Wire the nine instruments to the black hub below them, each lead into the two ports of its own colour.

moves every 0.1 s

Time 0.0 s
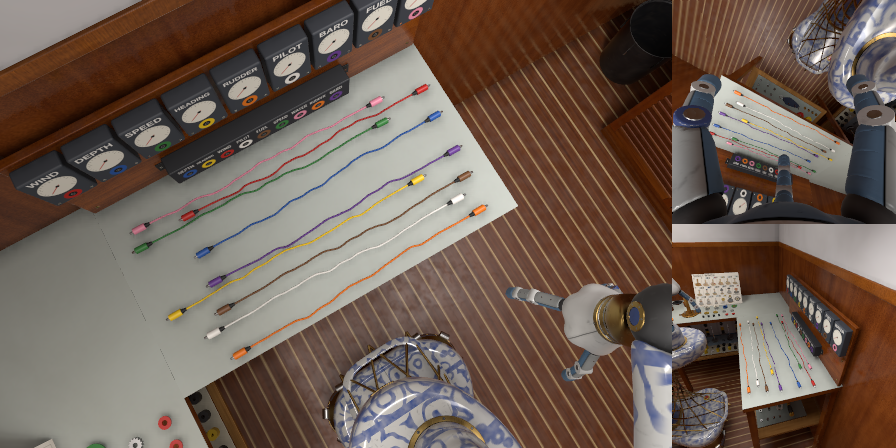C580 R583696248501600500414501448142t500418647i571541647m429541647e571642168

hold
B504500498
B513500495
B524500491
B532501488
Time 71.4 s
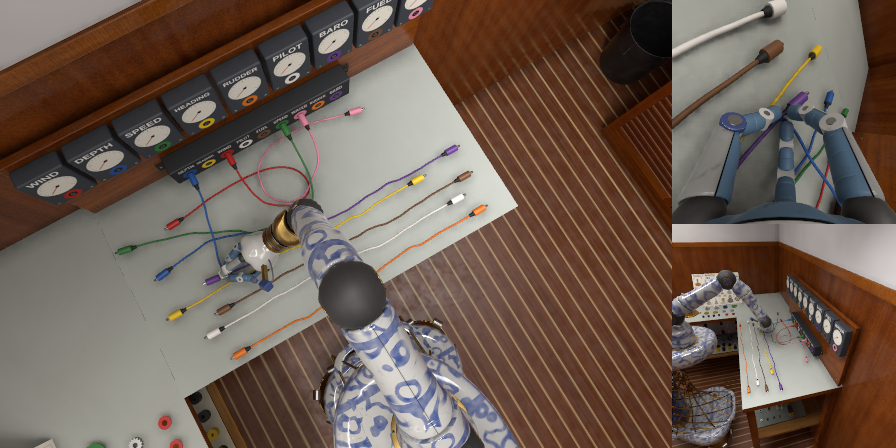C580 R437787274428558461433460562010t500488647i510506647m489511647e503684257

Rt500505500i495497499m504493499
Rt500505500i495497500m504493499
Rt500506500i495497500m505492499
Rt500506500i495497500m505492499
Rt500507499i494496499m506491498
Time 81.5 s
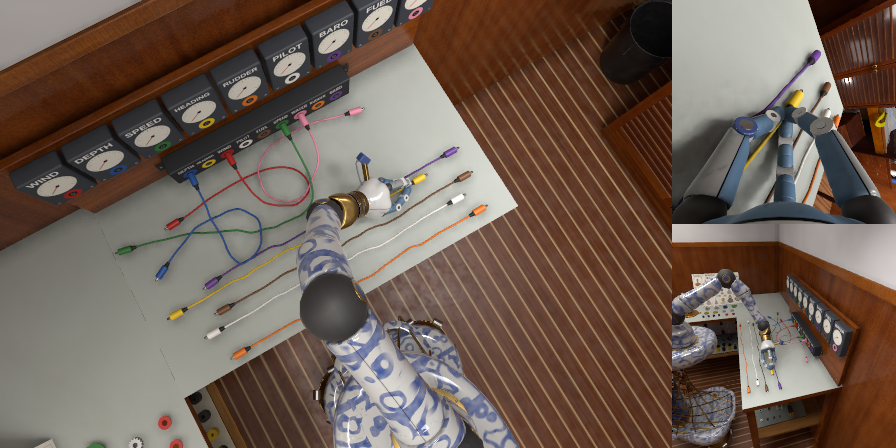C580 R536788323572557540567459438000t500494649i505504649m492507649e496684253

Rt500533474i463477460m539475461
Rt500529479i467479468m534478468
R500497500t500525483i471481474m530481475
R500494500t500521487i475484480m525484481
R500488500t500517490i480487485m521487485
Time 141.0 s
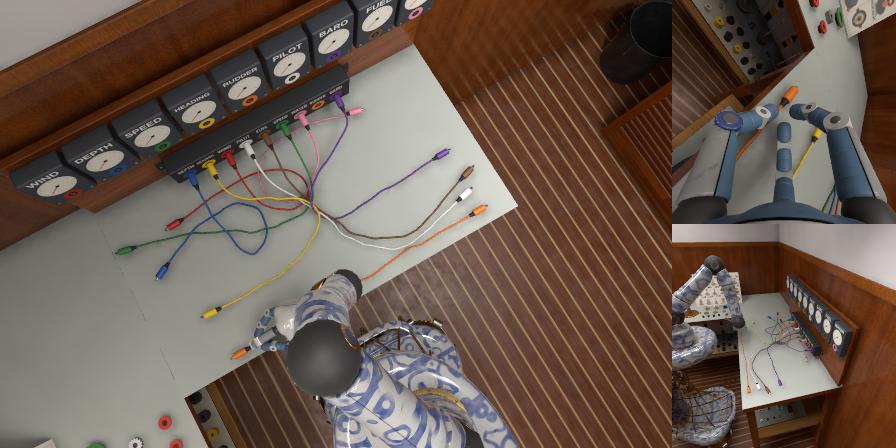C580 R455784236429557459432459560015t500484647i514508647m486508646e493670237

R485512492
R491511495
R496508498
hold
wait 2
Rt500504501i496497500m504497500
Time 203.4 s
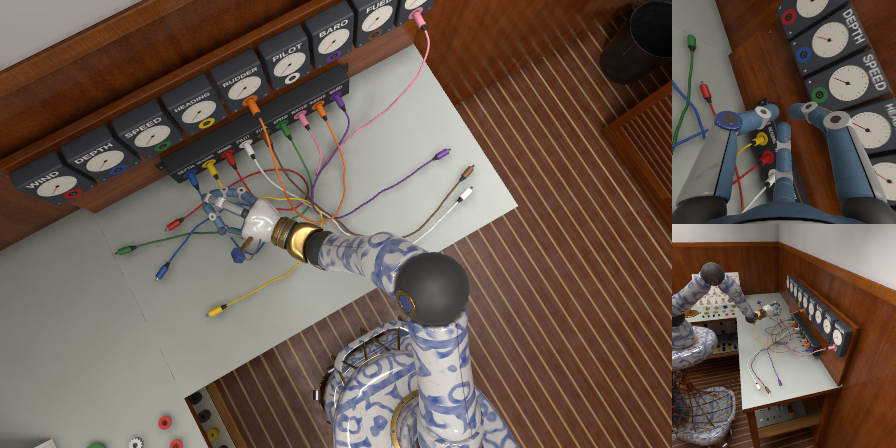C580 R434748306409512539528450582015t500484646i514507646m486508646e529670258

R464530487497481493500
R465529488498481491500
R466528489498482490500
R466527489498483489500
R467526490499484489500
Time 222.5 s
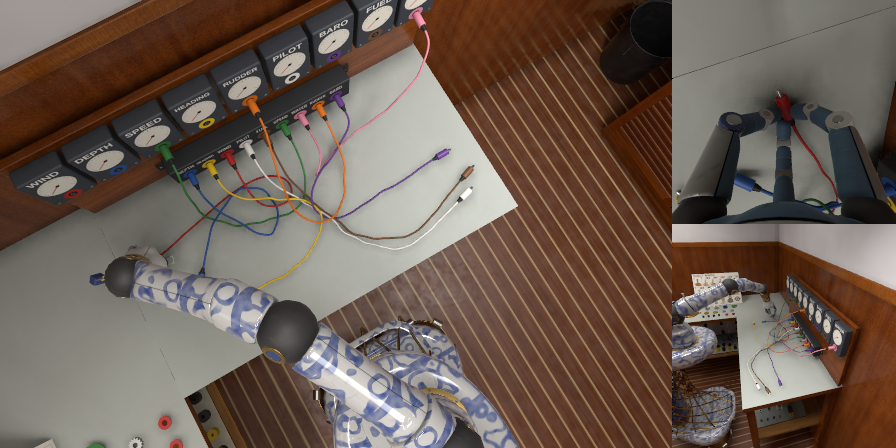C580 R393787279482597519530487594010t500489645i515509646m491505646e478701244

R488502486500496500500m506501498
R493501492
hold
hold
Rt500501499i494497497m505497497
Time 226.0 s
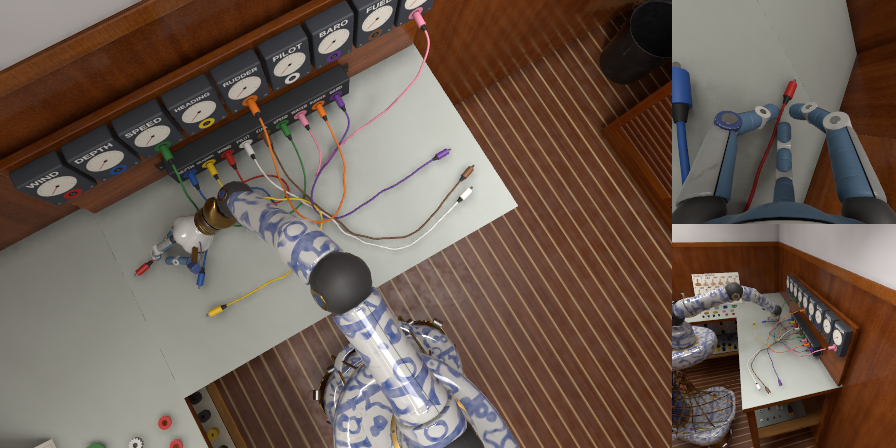C580 R402782285427557463436459565016t500484647i514508647m486508647e499699262

R502500502500493500500
hold
R500500500500499500500
hold
hold
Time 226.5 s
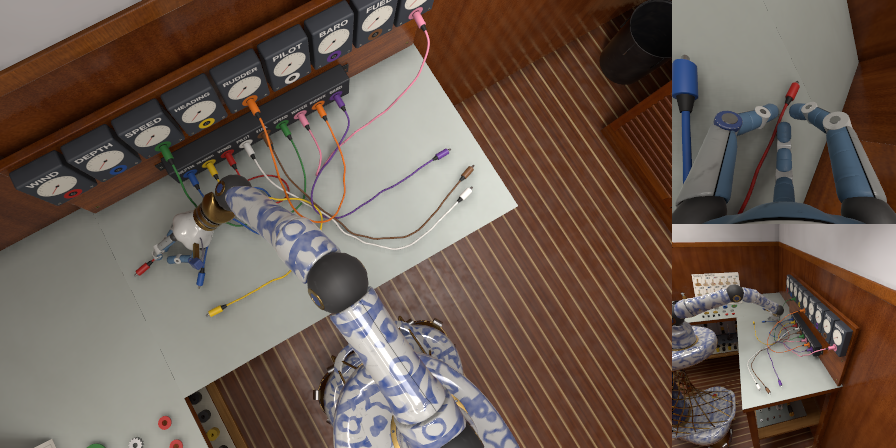C580 R403782285429558460433460562016t500484647i514508647m486508647e498703263

R492502499500503500500t500499500i501501500m499501500
R484504497500505501500
R479508495500506501500t500499500
R481511495501505500500m499500500
R488511497500503500500
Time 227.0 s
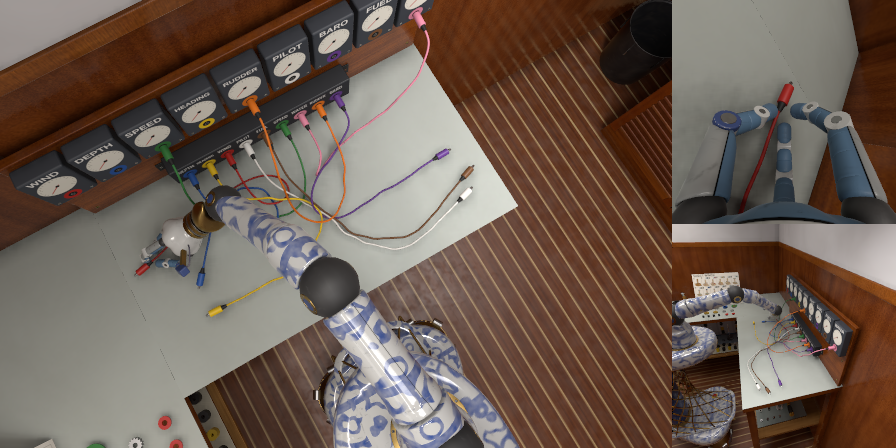C580 R395786283426557466438459567018t500483646i515509647m485509647e495705261

R495508499
R499503500
hold
hold
Rt500504501i495497500m504497500
hold
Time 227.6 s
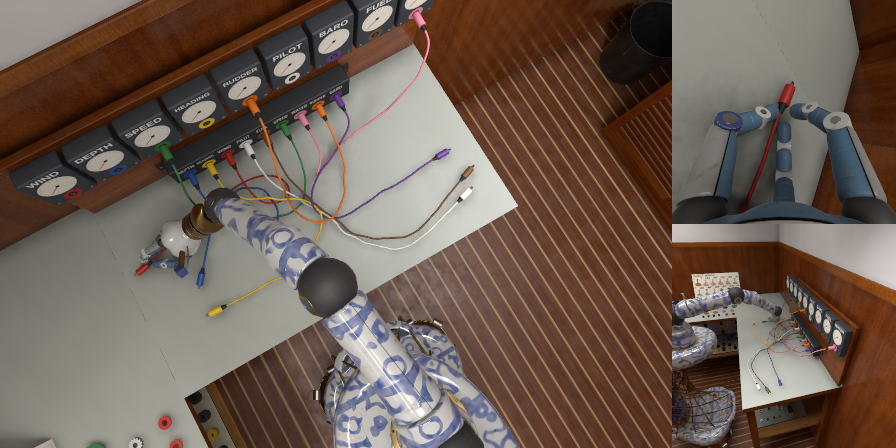C580 R394787283425557466438459567014t500486647i513508647m487508647e494707261

Rt500504501i495497500m504497500
Rt500505500i495497500m505497500
Rt500506500i495497500m505497500
Rt500506499i495497499
Rt500507499i494496499m506497499
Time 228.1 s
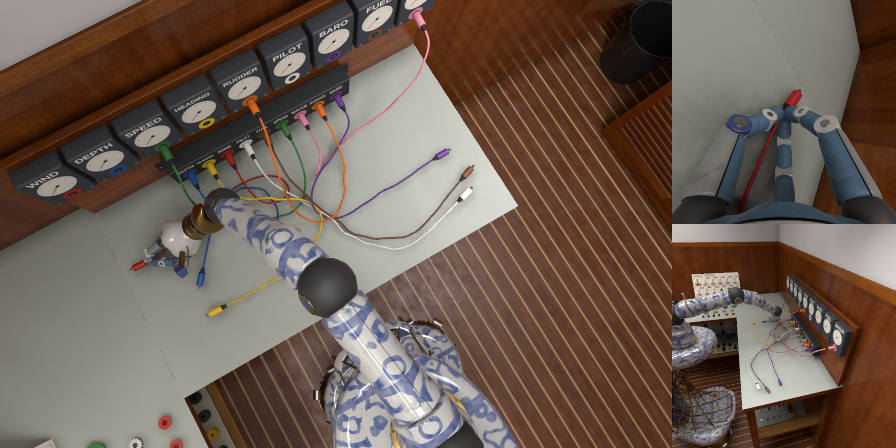C580 R394787283425557466438459567002t500491648i507504647m491505648e494707261

Rt500508499i495497499m506496499
Ri494496500m502498499
Rt500511494i489493493m512493493
Rt500522486i475485481m526484481
Rt500522486i476485480m526483481
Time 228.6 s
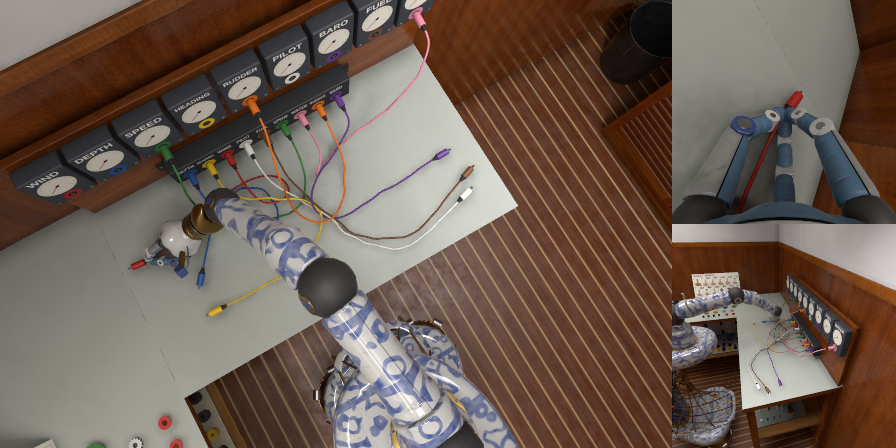C580 R394787283425557466438459567000t500494648i504503648m493505648e494707261

R500498500t500518491i481488487m520487487
R500495500t500513493i487491491m515490491
R500490500t500510495i490493494m511493494
R500484500
R500485500t500511494i489492493m512492493
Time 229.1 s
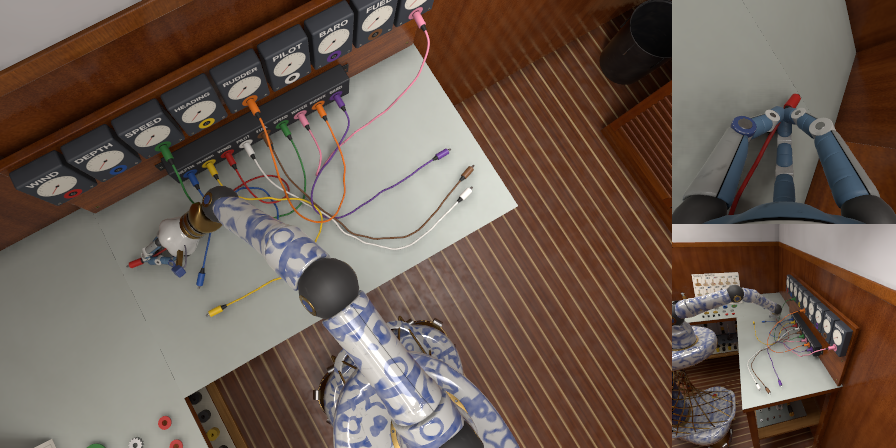C580 R394782283425557466438459567000t500493649i504503648m493505648e494705261

R500492500t500512494i488492492m514491492
R500498500t500513493i487491491m515491491
Rt500514492i486491490m516490490
Rt500515492i485490489m517489489
Rt500516492i484489489m518489489
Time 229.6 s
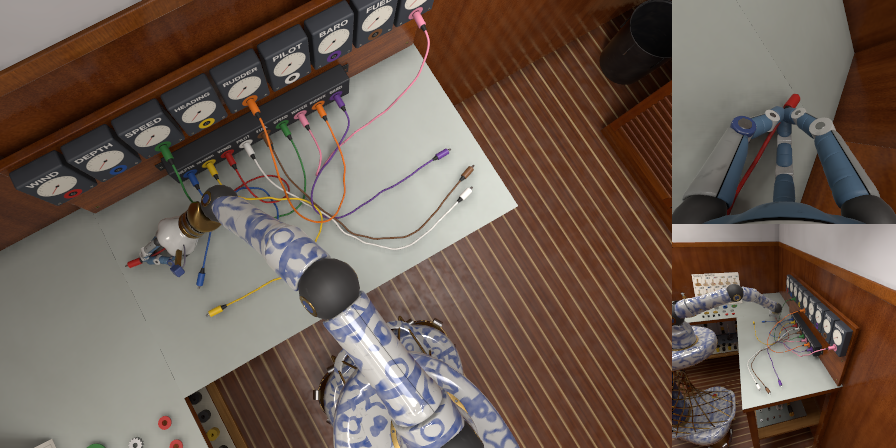C580 R394782283425557466438459567000t500493649i504503648m493505648e495703260

Rt500517491i483489488m519488488
Rt500518490i482488487m520488487
R501497499500502500500i481488485m521487485
R501494498500504500500i482488486m520488486
R502487495500508501500t500515492i484490489m517489489
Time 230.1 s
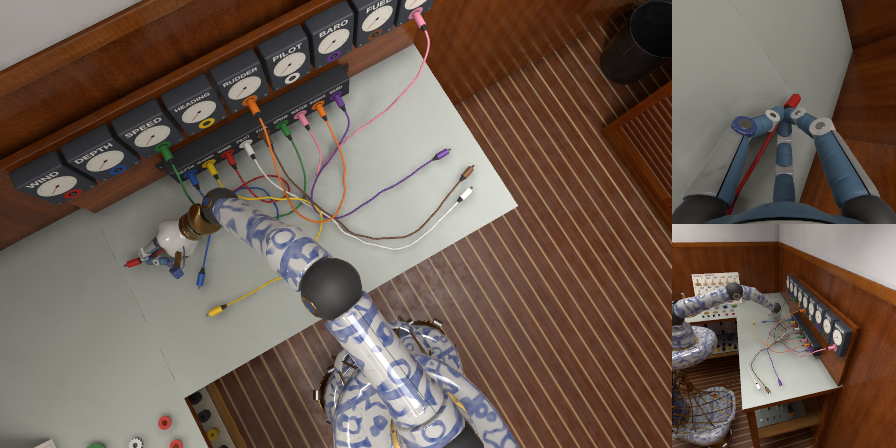C580 R394780283424557469441459570000t500493649i503503648m493505648e496701260

R502480493500512501500t500514493i487491491m515490491
R503473491500516501500t500513493i488492492m514491491
R503468489500518501500t500512494i489492493m513492492
R501465491500519500500i489493493m512492493
R497462495500519499500t500511494i490493493
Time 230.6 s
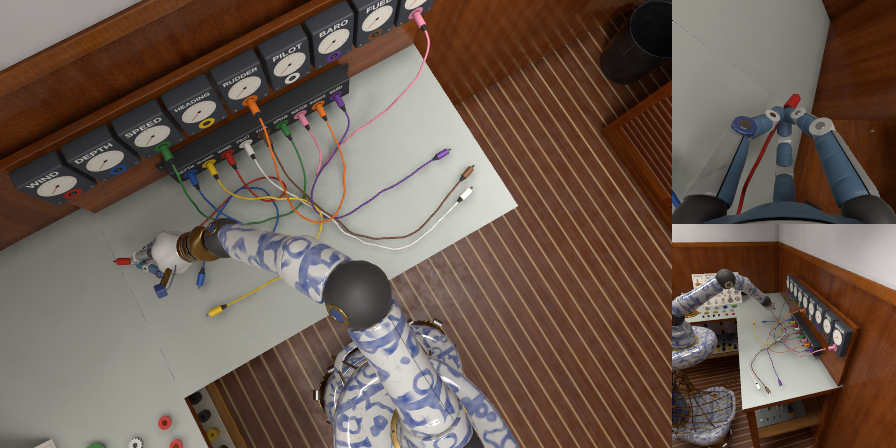C580 R394764279417556493465459584000t500493649i504503648m493505649e505682257

R491460499500519499500m512493493e506469480
R486458503500519499500t500511495i491493494e497472475
R483457505500519499500i490493494
R483459507500519499500
R485463507501520500500t500512494i489492493m513492492
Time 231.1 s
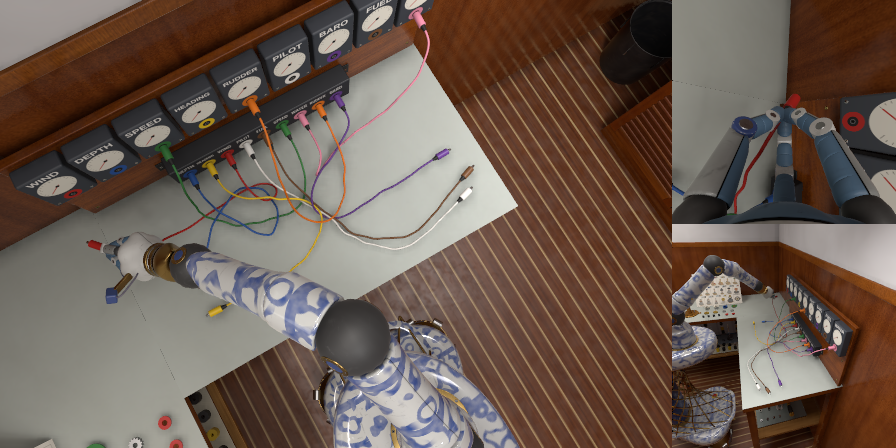C580 R387744282421558520494459591000t500493649i504503648m493505649e503668243

R487466507501520502500t500513493i488491492m514491491
R491474508502520503500t500514492i486491490m516490490
R493481508502519503500t500513493i488492492m514491491
R493488508503519504500t500514493i486491491m515490491
R493494507503519504500t500515492i485490490m517489489
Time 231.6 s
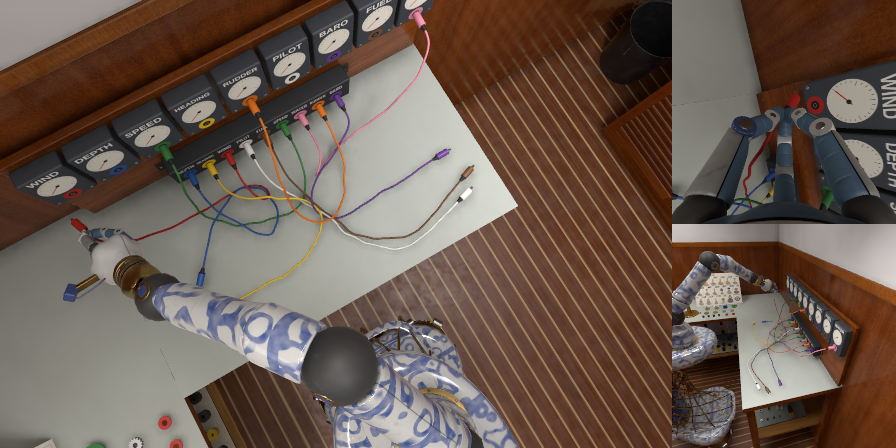C580 R384734287430553548527457586000t500493649i503503648m493505649e498664235

R494498507504519504500t500516491i484489488m518489488e484511497
R494500506504519504500
R494501506504518504500
R495502505504517504500
R496502504503513503500
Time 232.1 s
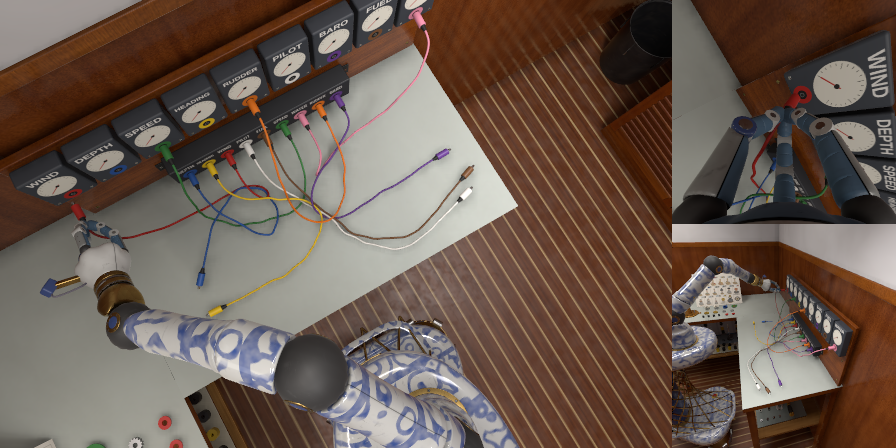C580 R381734291446545571555455570000t500493649i503503648m493505648e489671232

R498500503502508501500
R500500501501504500500t500514493i487491491m515490491
R500500500t500510495i491493494m511493494
hold
hold
hold
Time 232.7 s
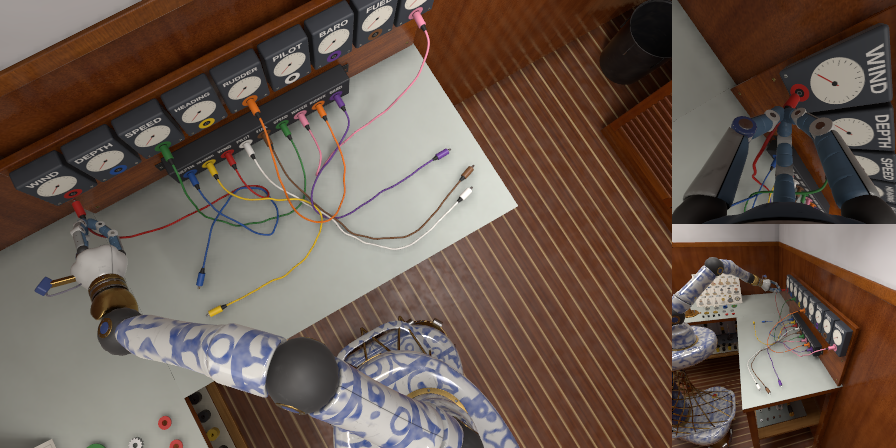C580 R381734291450544574559455567000t500493649i504503648m493505649e486673231

R500500501501500501500
R500501503
R500502503502500501500
R500501503
R500500503
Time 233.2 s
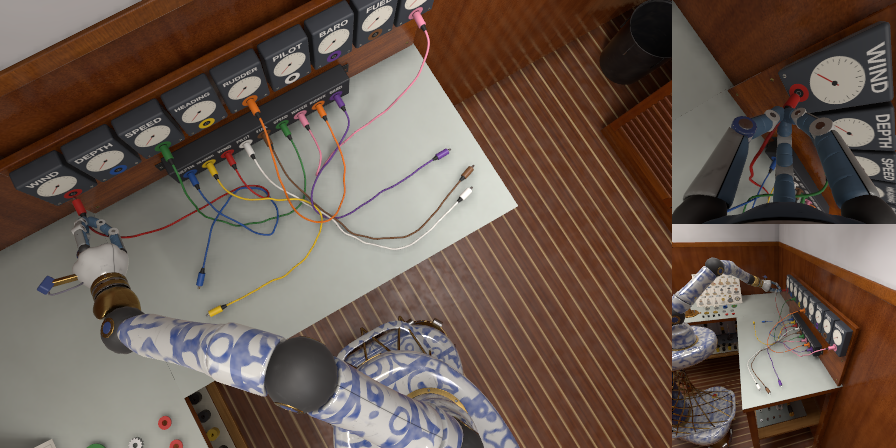C580 R381735292449542575560454566000t500493649i504503648m493505649e486674231

R499499504
R499500503
R498500502
R498500503
R498499504
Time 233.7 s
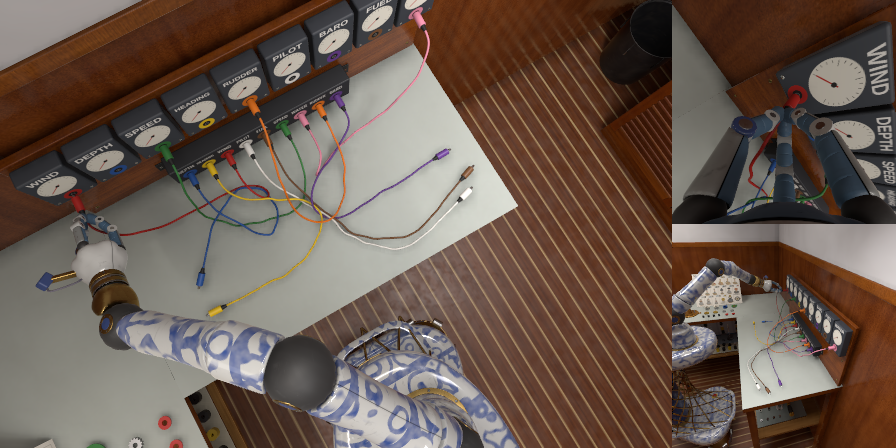C580 R380735294449541575560454566000t500493649i504503648m493505649e485675232

hold
Rt500511494i490493493m512492493
Rt500513494i488492493m514491492
Rt500514493i487491491m515491491
R500501502501501501500t500518490i481488487m520488486
R500502502506502503500t500530479i468480469m534480469
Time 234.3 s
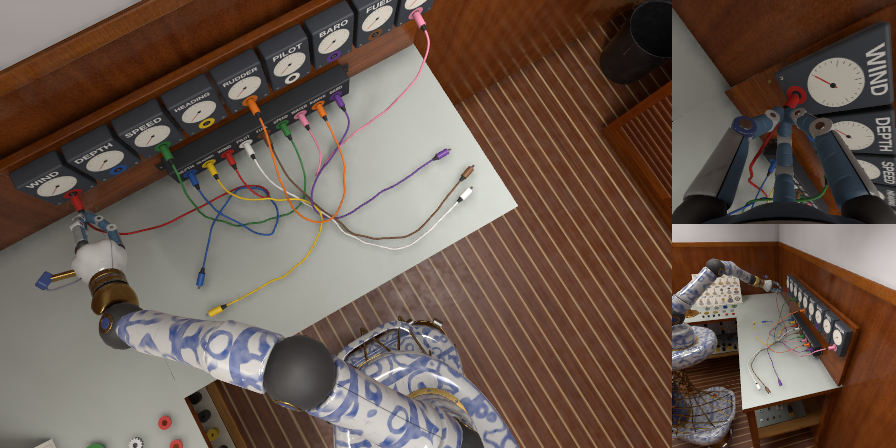C580 R380734294449540576561454565000t500493649i503503648m493505648e485675232

R499503502511503506500t500541464i458474446m544474446
R499503503514504508500t500543460i456474440m546473440
R499503504514504508500
R499503505515504508500t500542461m545474441
R498503505514504507500t500541462
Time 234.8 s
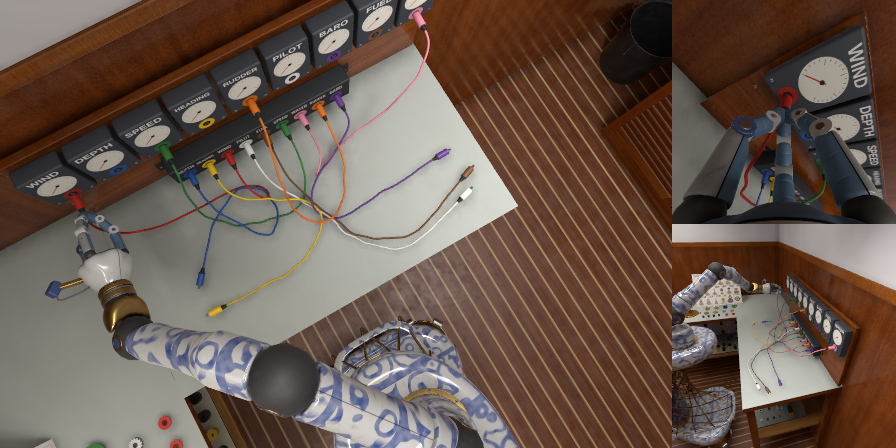C580 R380735295451515586570448549000t500495648i503504647m493503648e479681229

R497503507509503505500i457473441
R497501510
R497500512502500501500
R496500513
hold
